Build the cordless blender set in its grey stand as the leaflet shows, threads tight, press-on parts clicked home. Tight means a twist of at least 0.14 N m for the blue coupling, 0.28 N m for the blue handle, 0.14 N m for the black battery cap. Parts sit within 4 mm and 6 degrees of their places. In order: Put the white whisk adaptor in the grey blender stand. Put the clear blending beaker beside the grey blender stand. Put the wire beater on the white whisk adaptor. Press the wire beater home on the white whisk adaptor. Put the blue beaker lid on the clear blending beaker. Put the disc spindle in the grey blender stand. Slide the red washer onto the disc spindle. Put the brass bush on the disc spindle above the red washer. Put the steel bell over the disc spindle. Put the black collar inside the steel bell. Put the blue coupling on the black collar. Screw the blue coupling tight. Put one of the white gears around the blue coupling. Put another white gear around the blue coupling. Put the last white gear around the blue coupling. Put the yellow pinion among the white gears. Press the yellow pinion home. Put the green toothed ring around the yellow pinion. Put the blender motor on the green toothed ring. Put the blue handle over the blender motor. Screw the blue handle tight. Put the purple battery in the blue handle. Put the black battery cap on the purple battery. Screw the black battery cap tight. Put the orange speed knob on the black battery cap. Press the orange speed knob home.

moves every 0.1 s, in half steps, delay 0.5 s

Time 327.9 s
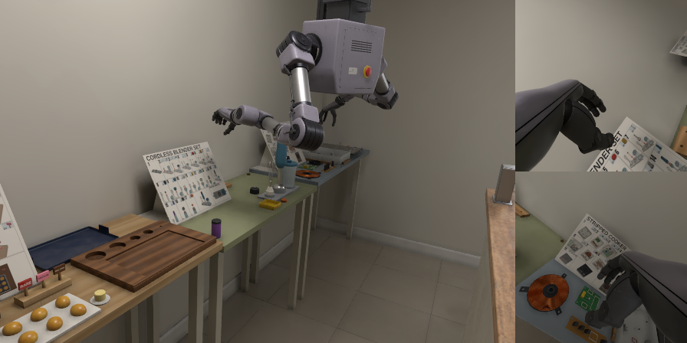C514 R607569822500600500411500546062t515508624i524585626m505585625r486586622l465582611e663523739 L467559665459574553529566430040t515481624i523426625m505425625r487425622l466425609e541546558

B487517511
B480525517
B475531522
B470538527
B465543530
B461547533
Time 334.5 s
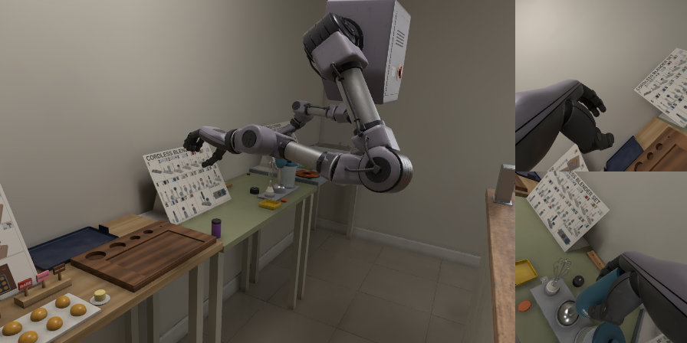C514 R535593723500600500401500512043t514518624i523574625m505578626r487571621l467570609e606534658 L462559522442574534553566446040t515481624i523426625m505425625r487425622l466425609e571546450

R502532492498578500500
R504534493498578500500
R504534493498580500500
R504534493498580500500
R506536493498580500500
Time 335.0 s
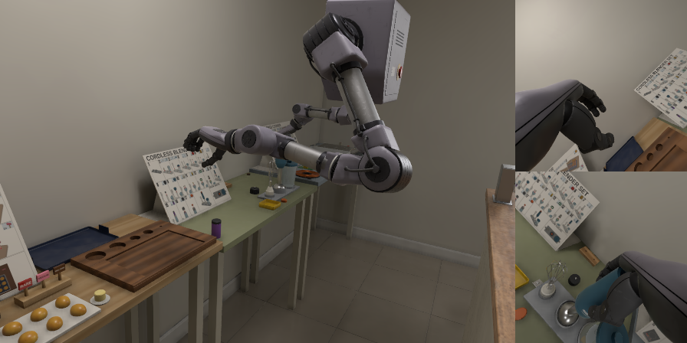C514 R535594723500600501406500534044t514517624i523574625m505577625r487570621l467569609e610536655 L462559522442574534553566446040t515481624i523426625m505425625r487425622l466425609e571546450

R506536493498578500500
R506536493496580499500
R506536491497570497500
R506538491498558498500
R506538491498546498500
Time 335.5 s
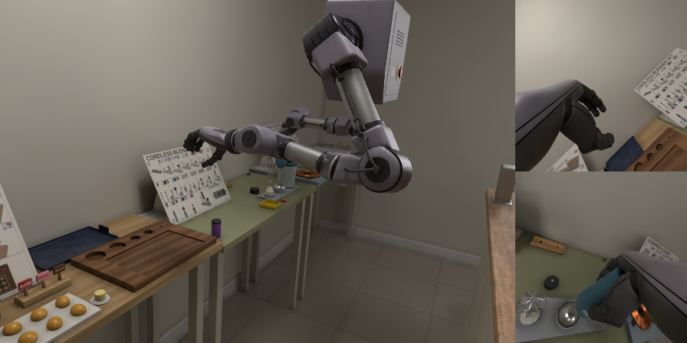C514 R534594724499600501456499590044t514517624i523573625m505577625r487570621l467569609e604547644 L462559522442574534553566446040t515481624i523426625m505425625r487425622l466425609e571546450

R506538489496542499500
R506538489496536499500t508543486i498479494r500496500
R506538489496526499500
R507538487496520499500
R507538487496516499500
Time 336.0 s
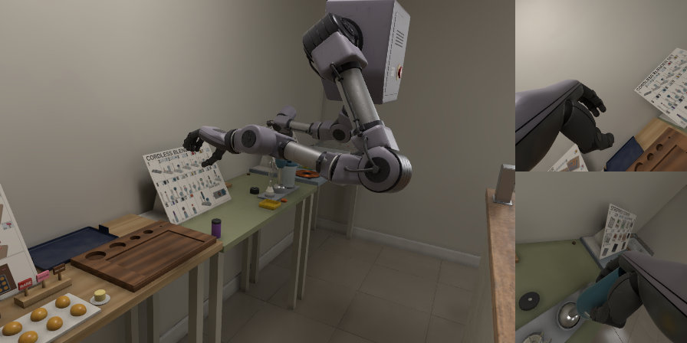C514 R533594725499600502508498600044t511516623i523572625m505577625r487571621l467569609e590550640 L462559522442574534553566446040t515481624i523426625m505425625r487425622l466425609e571546450

R509540488496516499500
R509540488496516499500
R507538487496514499500
R509538486496514499500
R509540486496516499500
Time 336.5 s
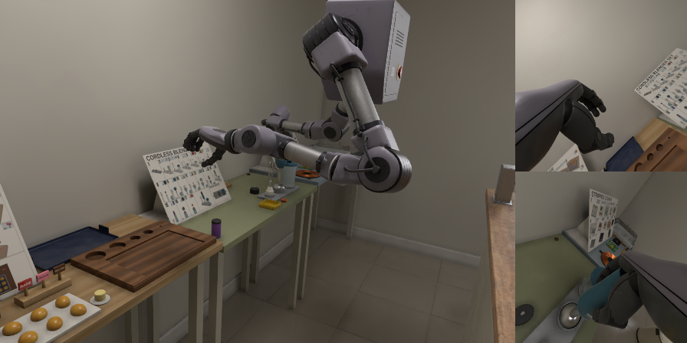C514 R533594725499600502532498595043t507516623i523571625m505577625r487572621l467569609e582550639 L462559522442574534553566446040t515481624i523426625m505425625r487425622l466425609e571546450

R501504494500496500500
hold
hold
Rt508542486
hold
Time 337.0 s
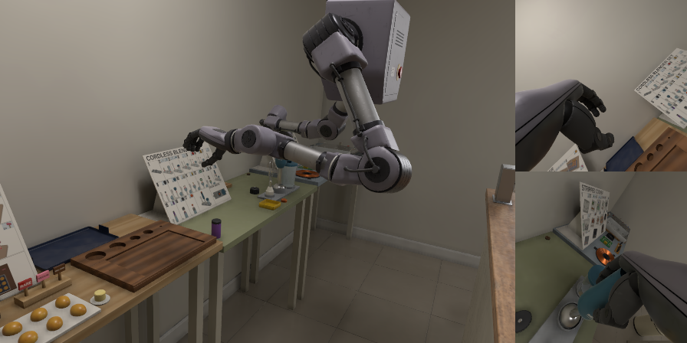C514 R533594726500600502543498590043t505516623i523570624m505577624r487573622l467569609e577548640 L462559522442574534553566446040t515481624i523426625m505425625r487425622l466425609e571546450

hold
hold
R505506495t504529493i499486496m500490498r500496499
R510504492t501507500i500497500m500498500r500499500
Rt500499500i500501500m500501500r500501500
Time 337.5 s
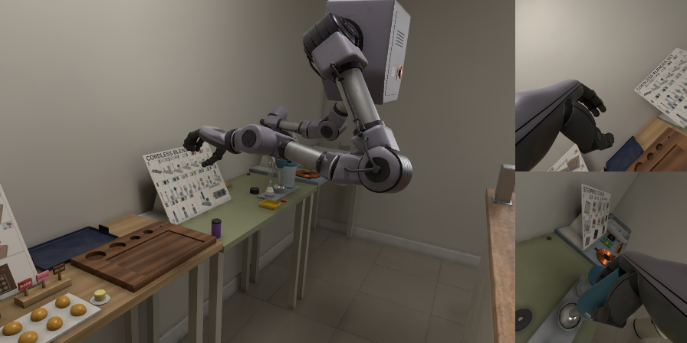C514 R533594725500600502539498592043t509516623i523571625m505577625r487572622l467569609e578549640 L462559522442574534553566446040t515481624i523426625m505425625r487425622l466425609e571546450

Rl500501500
Rt500500499m500501500r500501500l500502500
Ri500501500m500501500r500501500
Rt500497500i500503500m500503500r500504500l499504500
Rt503493500i501508500m500508500r499509500l498509500
Rt505492501i501512500m500510500r499511500l497513500
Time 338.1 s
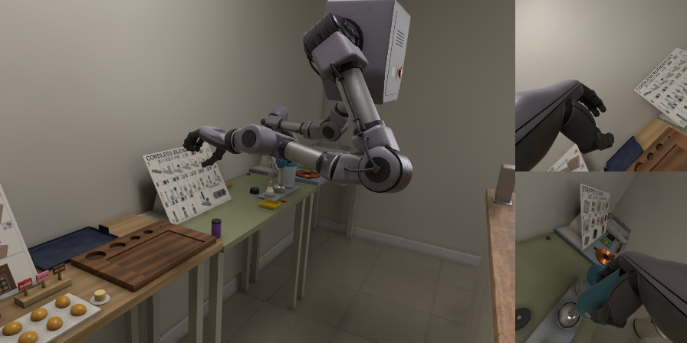C514 R534594724500600502539498592046t509514624i523573625m505578625r487573622l467569609e580549639 L462559522442574534553566446040t515481624i523426625m505425625r487425622l466425609e571546450

Rt505496501i501508500m500506500l498508500
R500494500t503500501m500501500l499504500
R500458500m500498500l500502500
R500418500m500497500
R500402500500498500500m500497500
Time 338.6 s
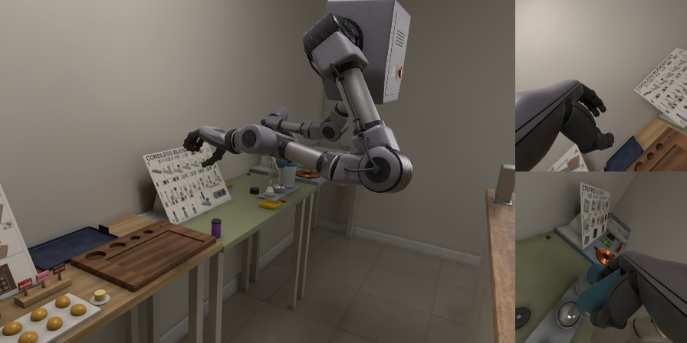C514 R534594724500600502539498592055t509511623i523578625m505583625r486578622l466575610e580549639 L462559522442574534553566446040t515481624i523426625m505425625r487425622l466425609e571546450

R500406498498494500500
R499420494498488500500
R500432490500484500500t501501500
R500464492
R500488498
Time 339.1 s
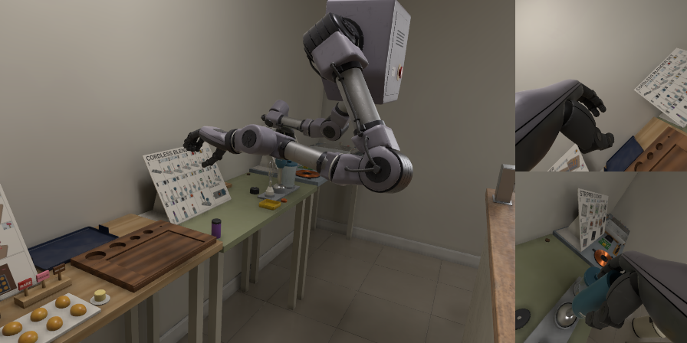C514 R534583724500600502539498592064t514508624i524586625m505587625r486586622l464585610e582548642 L462559522442574534553566446040t515481624i523426625m505425625r487425622l466425609e571546450

R498500500498498500500
R500500500
R500500500500500500500
R500500500
Rt500498500i500503501m500501500r500498500
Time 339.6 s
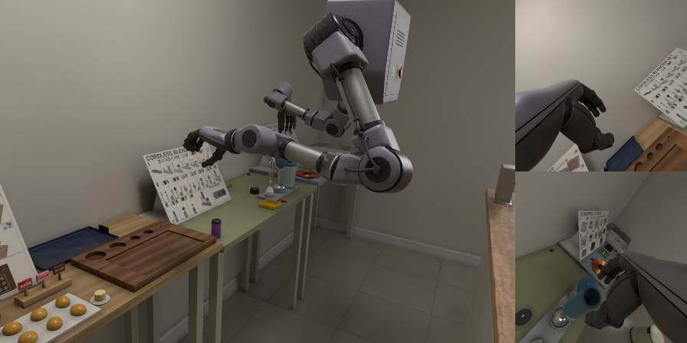C514 R534567722500600502531498595063t515508624i524586625m505585625r486586622l464585610e584546645 L462559522442574534553566446040t515481624i523426625m505425625r487425622l466425609e571546450

Rt500492501i501508502m500506501r501484496l502493501
Rt500485500i501515500m500514501r503462478l506472495
Rt500483498i501514498m500517500r503461458l509453473
Rt500488498i501510498m500514499r501475457l507464455
Rr500492472l503484461
hold
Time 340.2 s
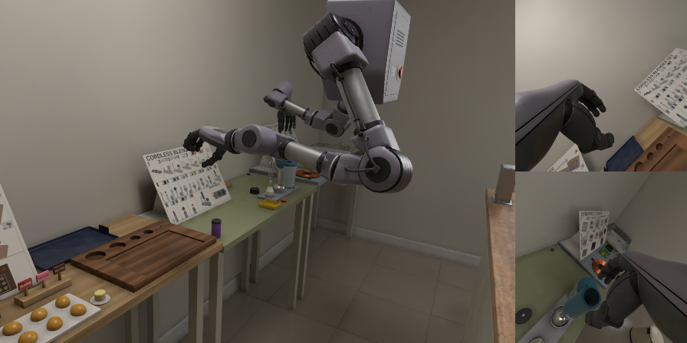C514 R534567722500600502530499595065t515507624i524588626m505586625r486584622l464585610e584546646 L462559522442574534553566446040t515481624i523426625m505425625r487425622l466425609e571546450

Rr500500494l500500494
R499498496500498500500t500502501i500496501m500498500r500501496l500501496
R498490469500486500500t500505501i499493501m500495500
R496482440500470500500t500508501i499491500m500492500r500500499l500501498
R498486424500464500500t500509501i499491500m500490500
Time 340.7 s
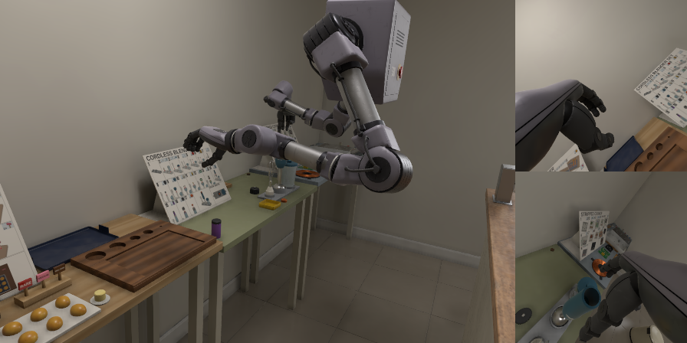C514 R534567722500600502531499595096t515488623i526606624m505606625r489540573l473536568e584546646 L462559522442574534553566446040t515481624i523426625m505425625r487425622l466425609e571546450

R497492420498462500500t500510500i499490500m500489500
R495500417498462500500t500510500i499490500m500489500
R495506417498462500500t500511500i499490500m500490500
R496522423498462500500t500511500i500495500m500490500
R498536434498462500500t500505500i500495500m500495500
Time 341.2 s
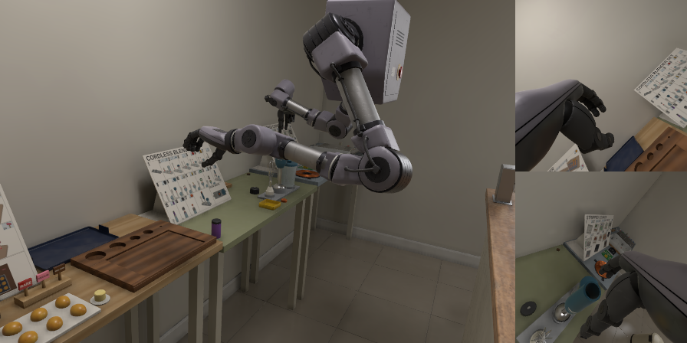C514 R533565716500600502520498598092t515493624i525598625m505601625r489540566l473537560e589548643 L462559522442574534553566446040t515481624i523426625m505425625r487425622l466425609e571546450

R499554449498464502500t500504500m500495500
R499562467498466502500t500503500m500498500
R499556484500472500500t501515498i499493499m500492498r500500498l500501498
R499544496500480500500t500501500i500499500m500499500r500500499l500500501
R498536500500484502500r500500501l500500501
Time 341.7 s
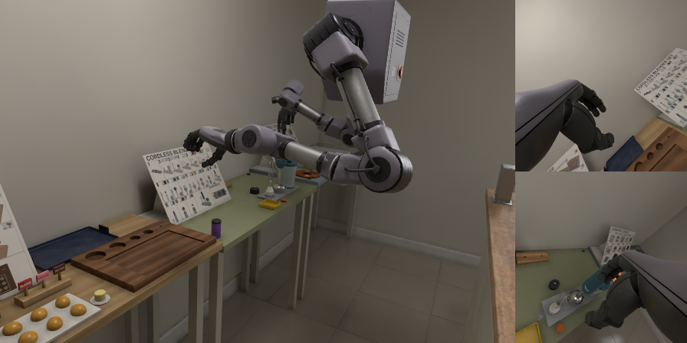C514 R532565695500600502486498599059t515510624i524583625m505584625r489540566l473537559e600554634 L462559522442574534553566446040t515481624i523426625m505425625r487425622l466425609e571546450

R500532502500486502500m500503501r500500501
R502520500500490500500
hold
hold
R500500500
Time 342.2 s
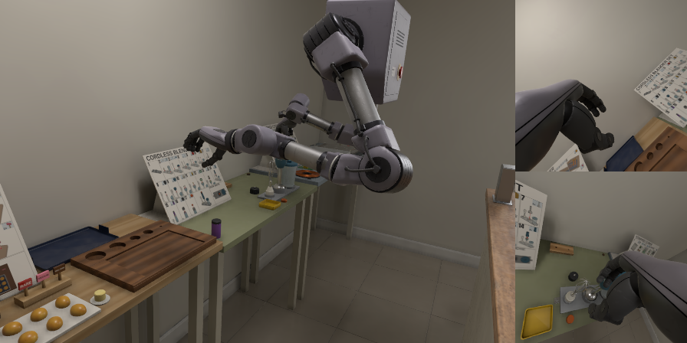C514 R532579687500600501460499592041t516520624i523576625m505576624r489540565l473538559e610556626 L462559522442574534553566446040t515481624i523426625m505425625r487425622l466425609e571546450

B500501501
B502507507
B504520520
B507534534
B509547546
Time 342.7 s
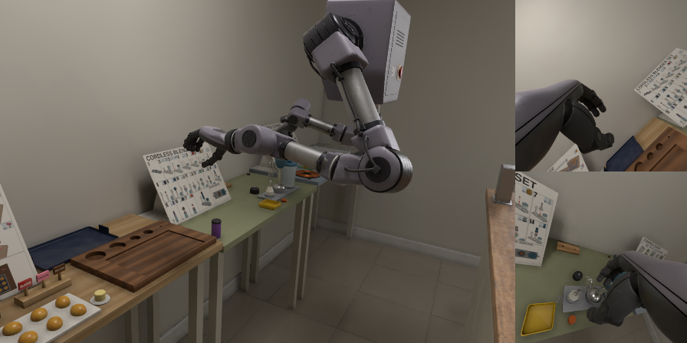C514 R532583687499600501453499588050t515514624i523579625m505579625r489540566l473538560e613555626 L462559522442574534553566446040t515481624i523426625m505425625r487425622l466425609e571546450

B510556555
B510559559
B510560560
B510556556
B509548548
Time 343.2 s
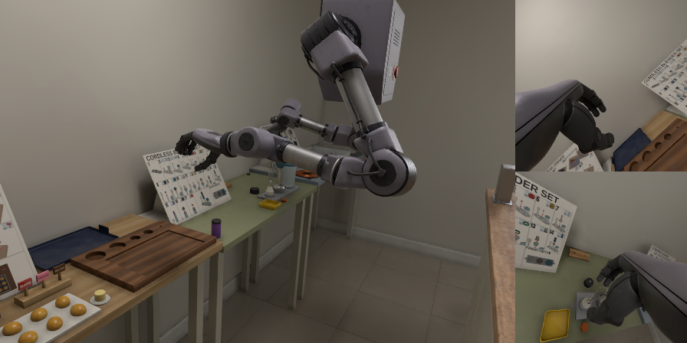C514 R515583676499600501447499585050t515514624i523579625m505579625r489540566l473538560e604555622 L457559506440574529557566450040t515481624i523426625m505425625r487425622l466425609e571546444

B507539539
B505526527
B502511511
hold
hold
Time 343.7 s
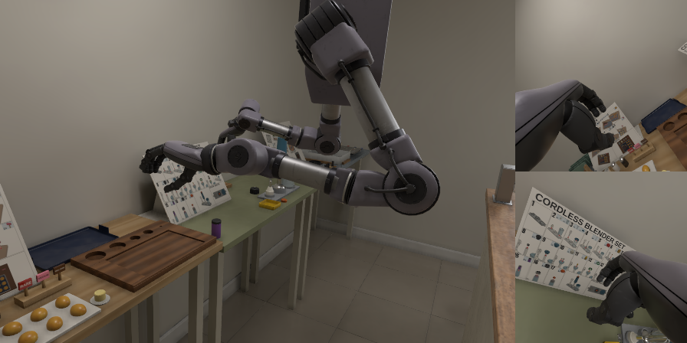C514 R469584634499600501431499572050t515514624i523579625m505579625r489540566l473538560e568556600 L448559456435574516566566463040t515481624i523426625m505425625r487425622l466425609e573546419

hold
hold
hold
hold
R506520481500486500500
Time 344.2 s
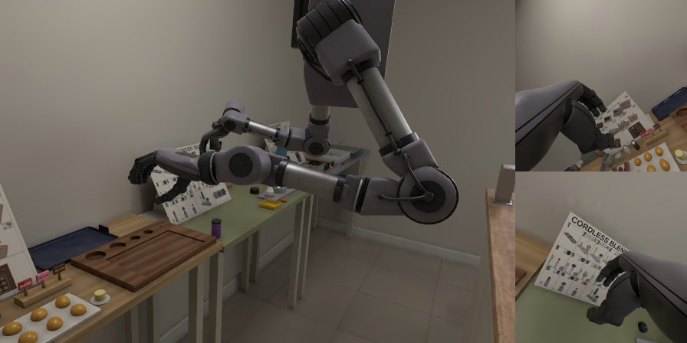C514 R458583620499600501426499567050t515514624i523579625m505579625r489540566l473538560e555555590 L448559441434574512568566468040t515481624i523426625m505425625r487425622l466425609e575546410

R513542460500472500500
R518556446500464500500
R516556446500464500500
R515556448500462500500
R517556448498464500500
R519558447498462500500
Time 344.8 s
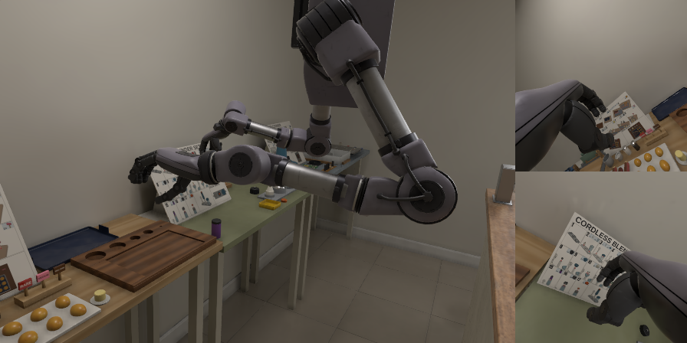C514 R459586618499600501422499562050t515514624i523579625m505579625r489540566l473538560e557556590 L448559441434574512568566467040t515481624i523426625m505425625r487425622l466425609e575546410

R518556446498462500500
R515556448500464500500
R515556448500464500500
R517558448498464500500
R516556452498464500500
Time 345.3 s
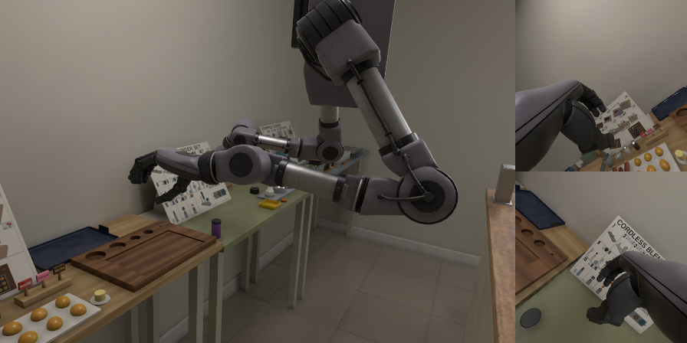C514 R463601604499600500405499532050t515514624i523579625m505579625r489540566l473538560e565558580 L448559441434574512568566467040t515481624i523426625m505425625r487425622l466425609e575546410

R513550460500472500500
R509544469500480500500
R504526482500490500500
R501508496500496500500
hold
